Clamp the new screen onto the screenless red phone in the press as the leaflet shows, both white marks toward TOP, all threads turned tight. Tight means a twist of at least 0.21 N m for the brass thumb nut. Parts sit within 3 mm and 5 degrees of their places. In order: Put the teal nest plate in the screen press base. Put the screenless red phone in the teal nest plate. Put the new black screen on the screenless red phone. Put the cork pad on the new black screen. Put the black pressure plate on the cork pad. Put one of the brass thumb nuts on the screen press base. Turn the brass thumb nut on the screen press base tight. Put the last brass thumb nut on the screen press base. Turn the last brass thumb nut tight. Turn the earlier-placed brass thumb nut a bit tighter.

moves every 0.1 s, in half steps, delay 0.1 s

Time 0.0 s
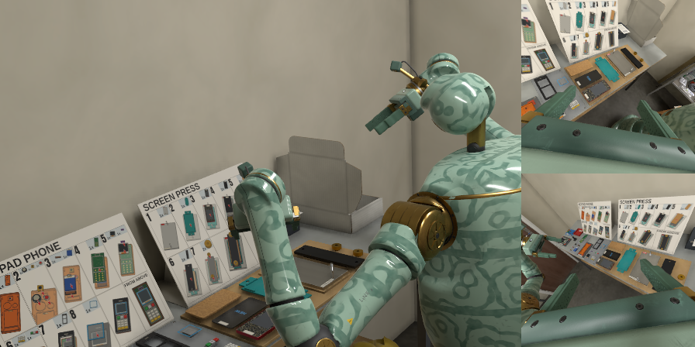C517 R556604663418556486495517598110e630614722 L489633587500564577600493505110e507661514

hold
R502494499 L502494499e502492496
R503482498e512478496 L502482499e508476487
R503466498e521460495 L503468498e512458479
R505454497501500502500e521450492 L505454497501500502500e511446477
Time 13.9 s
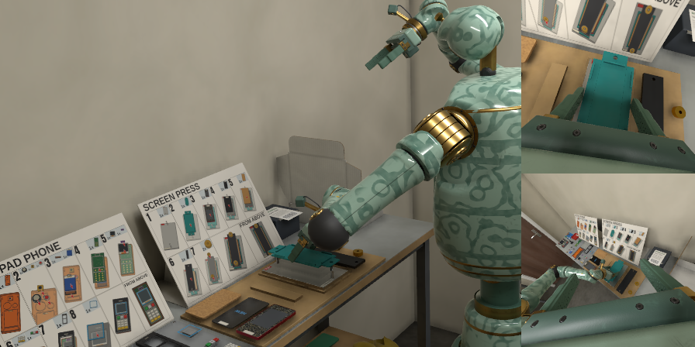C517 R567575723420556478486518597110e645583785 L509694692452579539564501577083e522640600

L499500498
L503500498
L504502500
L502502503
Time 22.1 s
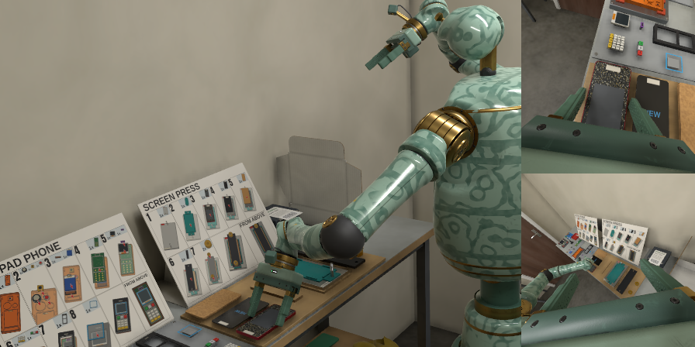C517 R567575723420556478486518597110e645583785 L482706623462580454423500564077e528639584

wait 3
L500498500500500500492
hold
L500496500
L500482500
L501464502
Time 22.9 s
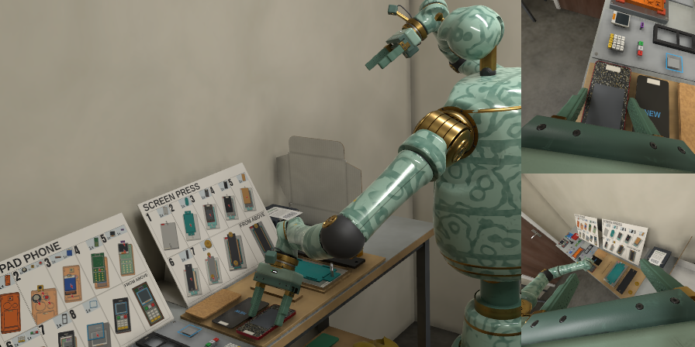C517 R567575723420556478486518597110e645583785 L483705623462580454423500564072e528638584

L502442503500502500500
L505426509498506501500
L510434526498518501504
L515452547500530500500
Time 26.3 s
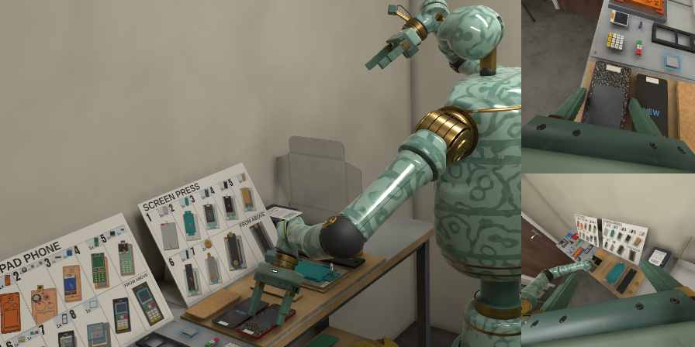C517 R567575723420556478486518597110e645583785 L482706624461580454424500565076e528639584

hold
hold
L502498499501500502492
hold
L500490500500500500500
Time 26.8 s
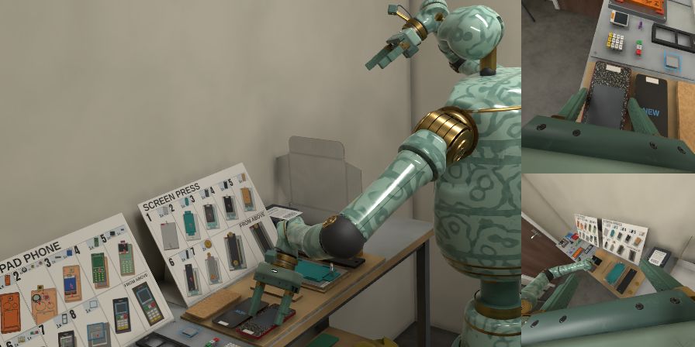C517 R567575723420556478486518597110e645583785 L482706623461580454424500565072e528639584

L500474500
L501452502500502500500
L503432505500504500500
L506430518500512500500
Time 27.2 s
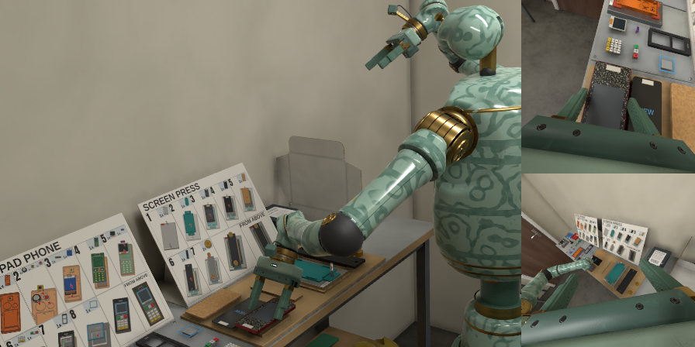C517 R567575723420556478486518597110e645583785 L483700624461580455424500565072e527636583

L512440537500524500500
L518460552498534501500
L520482555497536499500
L520494555500536500500
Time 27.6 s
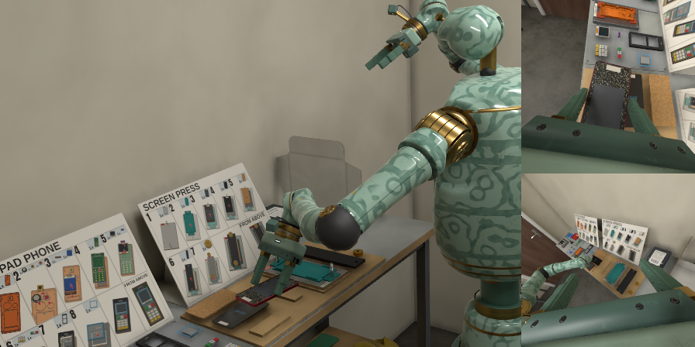C517 R567575723420556478486518597110e645583785 L485688631453580462436499577072e526633582

L520498555500538500500
L523500556500538500500
L523500556502538499500
L523500556502538499500
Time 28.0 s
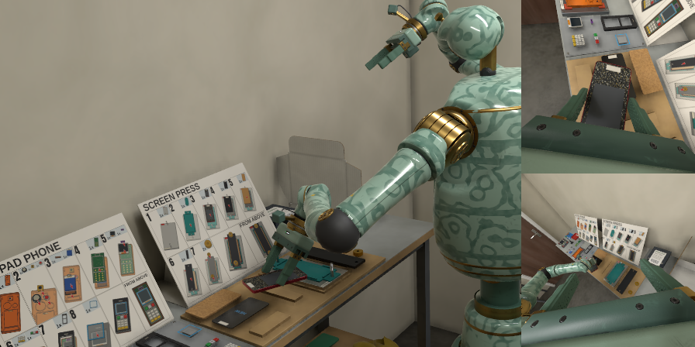C517 R567575723420556478486518597110e645583785 L489687643445580476461500592072e526636585

L523500556500536500500
L523498556501536502500
L523498556501538502500
L524500558500538500500
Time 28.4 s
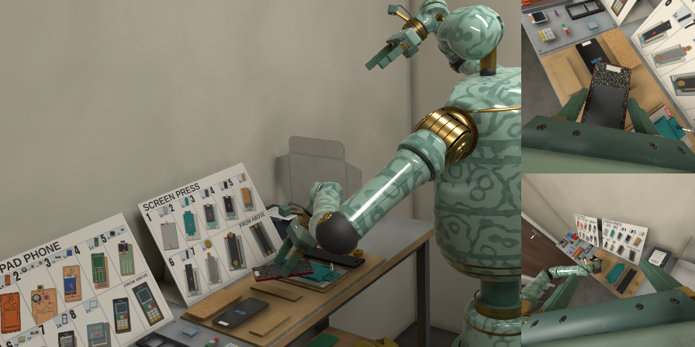C517 R567575723420556478486518597110e645583785 L494687656440580493488500599072e526638588

L526500557500536500500
L525498555502536499500
L525498555502538499500
L526498557500538500500
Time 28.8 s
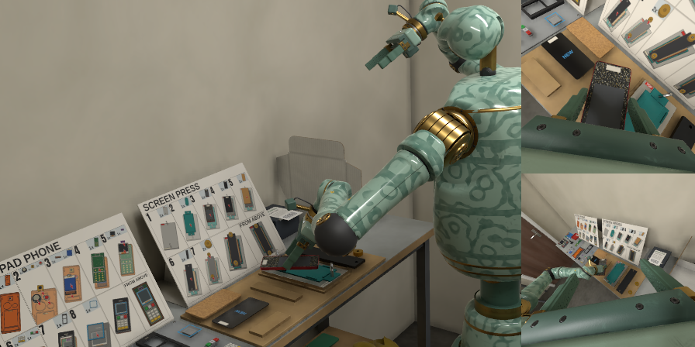C517 R567575723420556478486518597110e645583785 L500687668441580510516500599072e525640591

L526500557500536500500
L526498557502536499500
L526498554502538499500
L526506550500536500500
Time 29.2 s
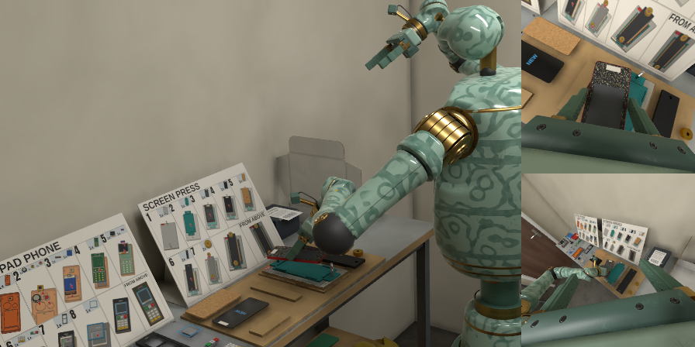C517 R567575723420556478486518597110e645583785 L505687681446580526543500590072e524641595

L524518546500532500500
L517534534502522499500
L509548516502510499500
L504550502
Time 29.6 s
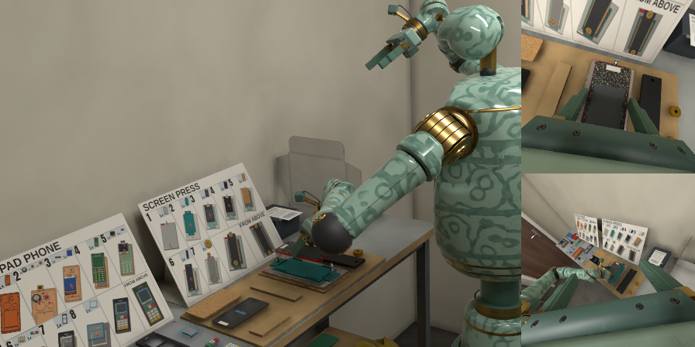C517 R567575723420556478486518597110e645583785 L510692691454580538563500578072e524643599

L501538497
L501524497
hold
hold
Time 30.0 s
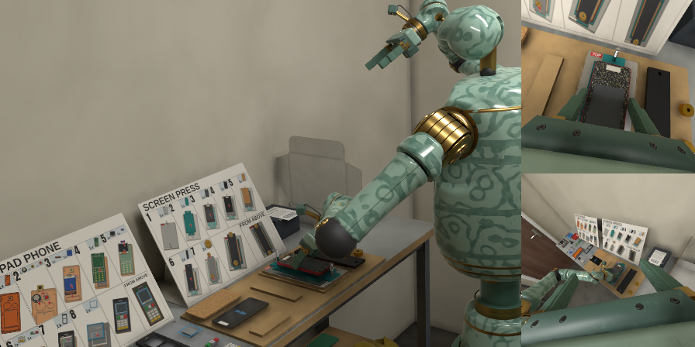C517 R567575723420556478486518597110e645583785 L510700691454580538564499577072e526645599

hold
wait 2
L497500499
L496502500501500502500
L496504500
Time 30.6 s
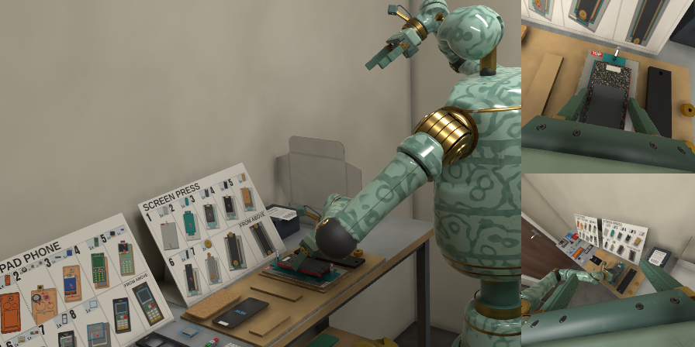C517 R567575723420556478486518597110e645583785 L510701691454580538564499577072e526645599

L497506499
L500504500
L502502499
L503502501
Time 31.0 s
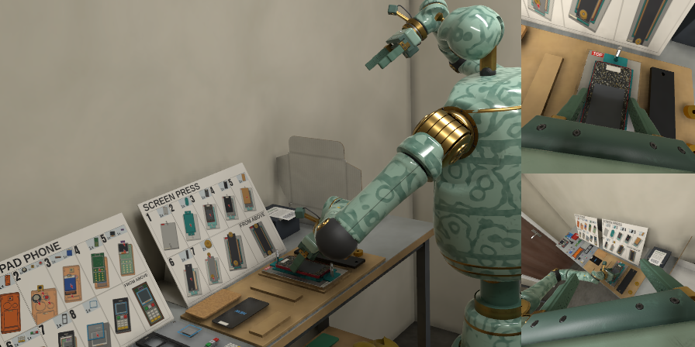C517 R567575723420556478486518597110e645583785 L509702691454580539564500577072e526646599

L504502502
hold
L503504501
hold
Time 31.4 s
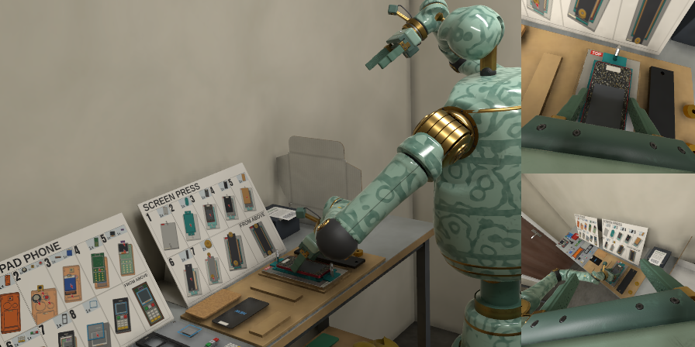C517 R567575723420556478486518597110e645583785 L510702692454580538564500577072e526646600

hold
L498500501
L497500502
L496502500
hold
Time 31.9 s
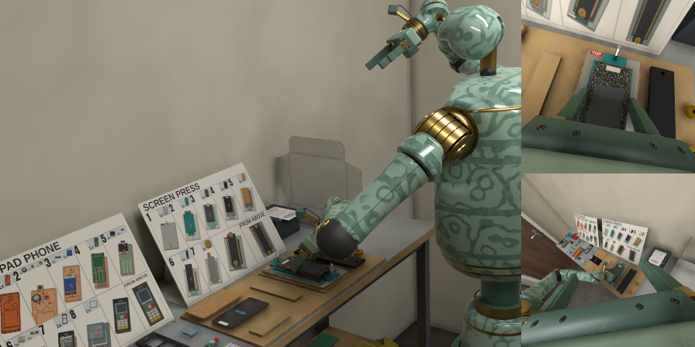C517 R567575723420556478486518597110e645583785 L509703692454580539564500577072e526646600

L501500497
L503500498
hold
L502502499
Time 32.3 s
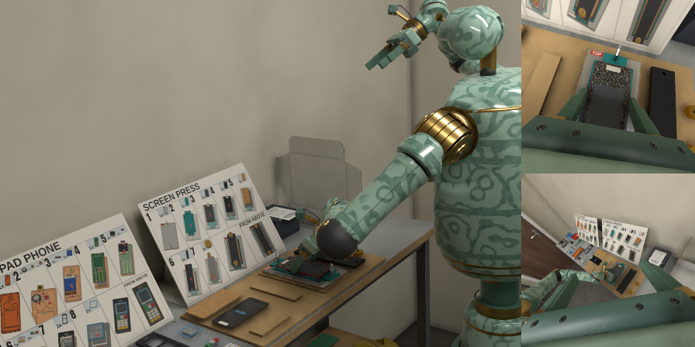C517 R567575723420556478486518597110e645583785 L509703692454580539564500577072e526646600

hold
hold
L500500500500500500510
L500496500
L500478500
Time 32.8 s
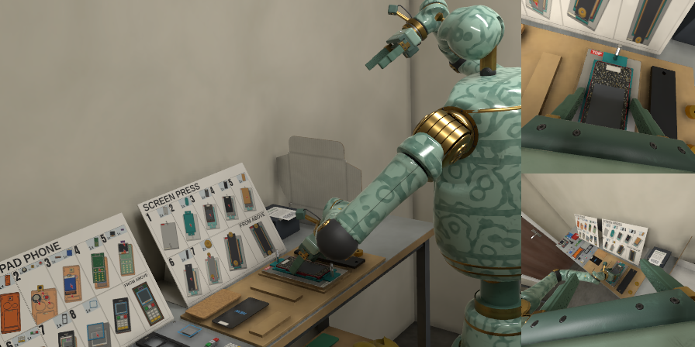C517 R567575723420556478486518597110e645583785 L509703692453580539564500577082e527646600

L498458497500498500500
L489452485500486500500
L479460475500476500500
L470476469500468500500
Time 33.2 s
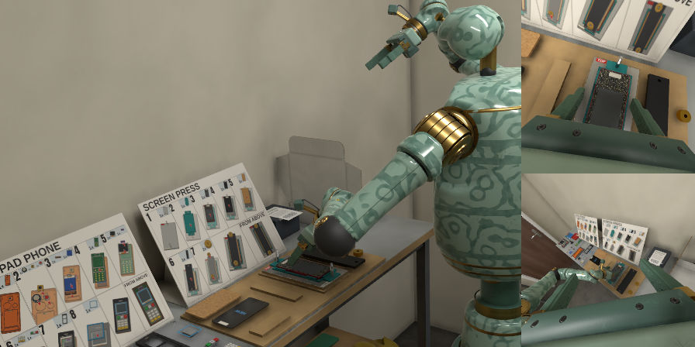C517 R567575723420556478486518597110e645583785 L508695690451580535558500581082e525644599

L466490462498464501500
L467498459498462501500
L467500459499462503500
L468498461499462503500
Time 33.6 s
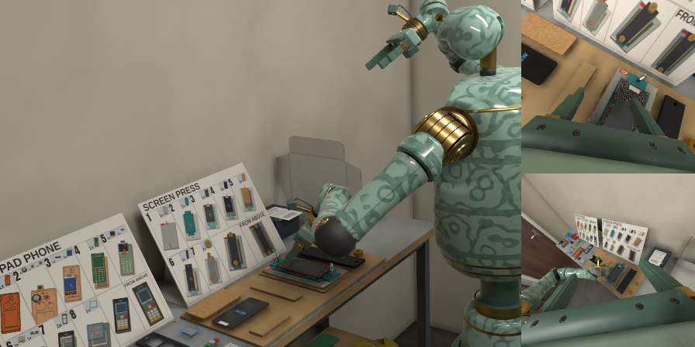C517 R567575723420556478486518597110e645583785 L500693681443580521534500594082e525644598

L468498461499462503500
L470500460498462501500
L470498460500462500500
L470498460499462503500
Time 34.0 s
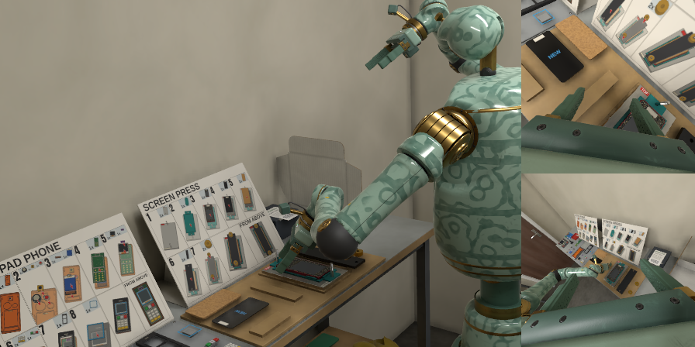C517 R567575723420556478486518597110e645583785 L493693673439579503506501600082e526646599

L470498460499462503500
L470498460498462501500
L473498460498462501500
L473498460498462501500
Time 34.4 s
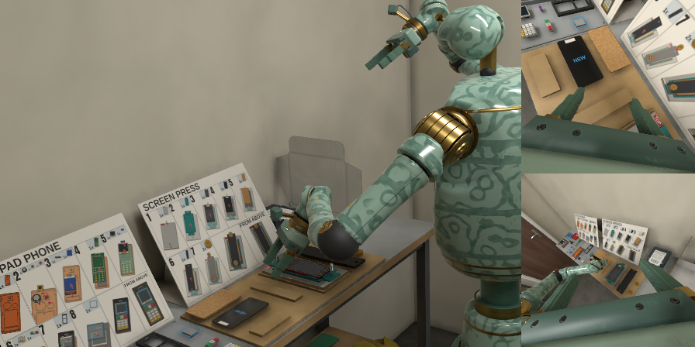C517 R567575723420556478486518597110e645583785 L486692664440578485477501597082e527647600

L473498460501462502500
L473498460501462502500
L473498460498464501500
L474496462498464501500
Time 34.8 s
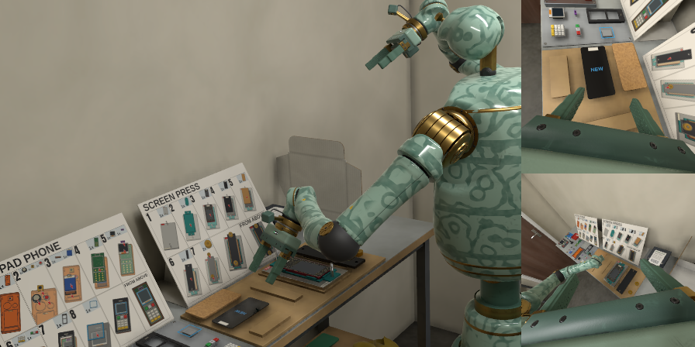C517 R567575723420556478486518597110e645583785 L480692655446578468450500587082e528649602

L476498463499464503500
L478500466499468503500
L480502470500472500500
L485510478500478500500
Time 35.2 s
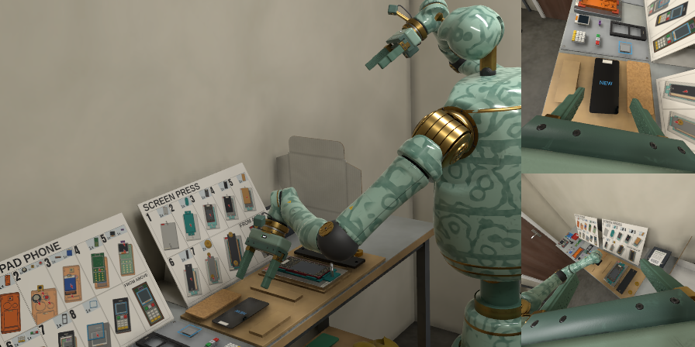C517 R567575723420556478486518597110e645583785 L475692647455577455430500571082e527649605

L491516484499486503500
L495510491499494503500
L501502497500498500500
hold
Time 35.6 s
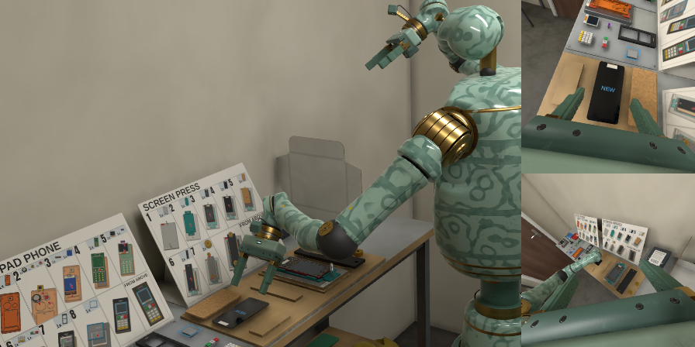C517 R567575723420556478486518597110e645583785 L473694645459577451423500564082e527650607

L500500500
hold
hold
L487514485500500500497
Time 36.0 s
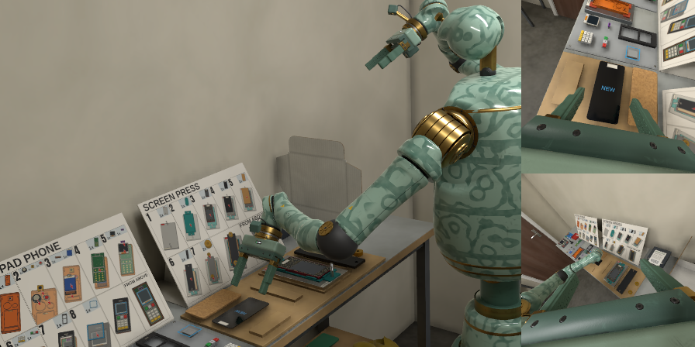C517 R567575723420556478486518597110e645583785 L473695645459577451423500564082e527650607

L473530469501500502500
L469538467
L476538475
L487532485
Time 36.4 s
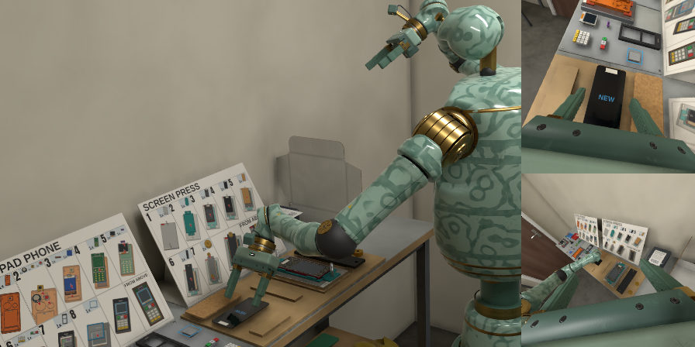C517 R567575723420556478486518597110e645583785 L467701639459577451423500564079e527648605

L497524495
L502514499
hold
hold
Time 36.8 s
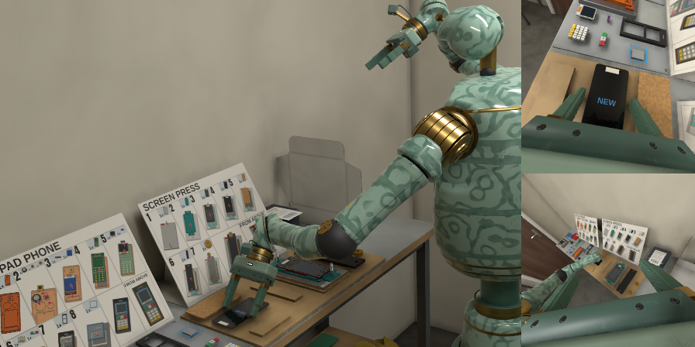C517 R567575723420556478486518597110e645583785 L466706638459577451423500564079e527649605

hold
hold
L500498500500500500485
hold
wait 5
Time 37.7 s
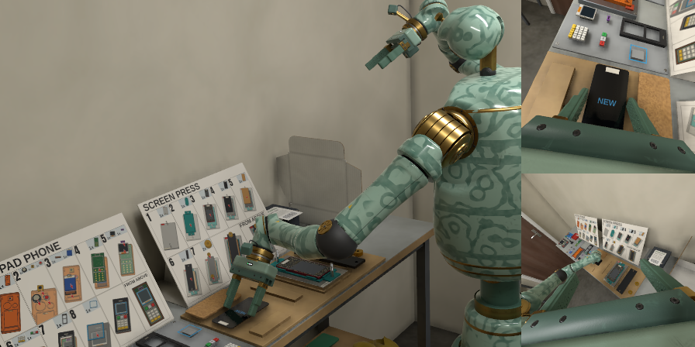C517 R567575723420556478486518597110e645583785 L466706638459577451423499564068e527649605

hold
L502500499500500500493
L502500499500500500504
L500496500
L500482500
L500464500
L504444502500502500500
L507430508500506500500
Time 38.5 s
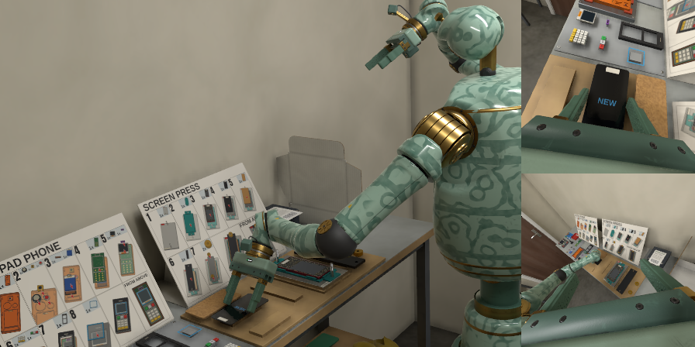C517 R567575723420556478486518597110e645583785 L466702638458577451423499564068e526648604

L516434521500518500500
L526450533500530500500
L530470540498534501500
L532488544498536501500
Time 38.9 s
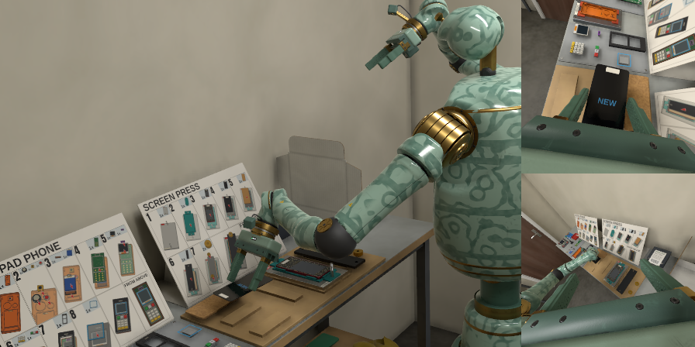C517 R567575723420556478486518597110e645583785 L470689642452577458433499574068e526645599

L534498543500538500500
L534500543499538498500
L534500543499536498500
L535500545502536499500
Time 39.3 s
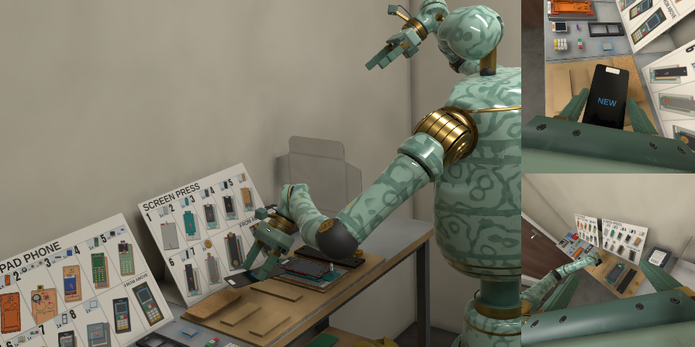C517 R567575723420556478486518597110e645583785 L477687652442576472456500590068e527645597

L535500545502538499500
L535500545500538500500
L535500545500536500500
L537500544500536500500
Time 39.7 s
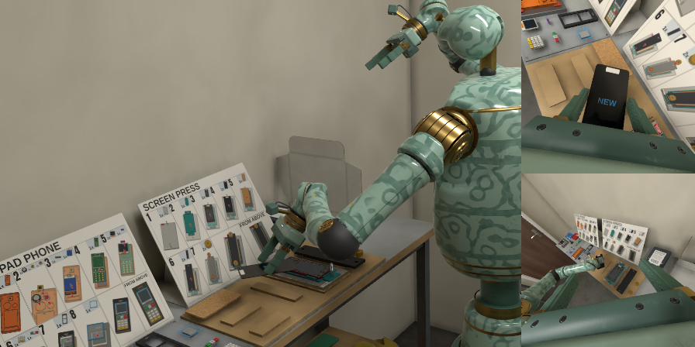C517 R567575723420556478486518597110e645583785 L485688662437577489483500599068e527645596

L538498545502538499500
L538498545502538499500
L537500544500536500500
L537500544500536500500
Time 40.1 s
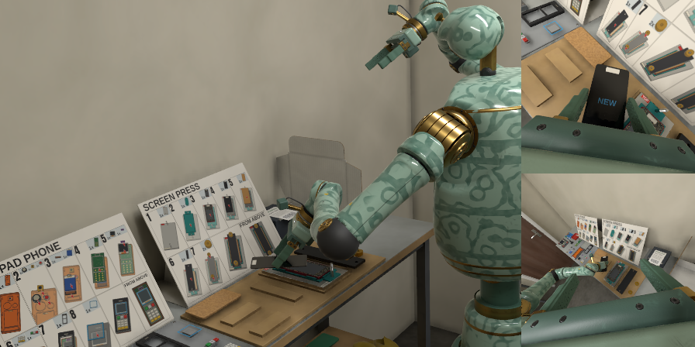C517 R567575723420556478486518597110e645583785 L493688671436577507511500599068e527644595

L539500544502538499500
L539500544502538499500
L538498543501538502500
L538500543500536500500
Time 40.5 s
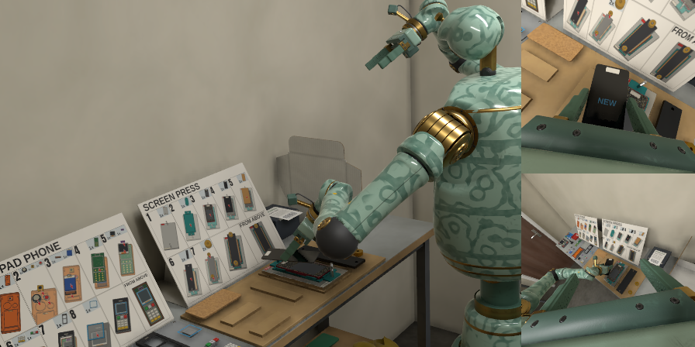C517 R567575723420556478486518597110e645583785 L501688681441577525538500592068e526644596

L537506541502534499500
L533516534502530499500
L521532520500520500500
L509546508
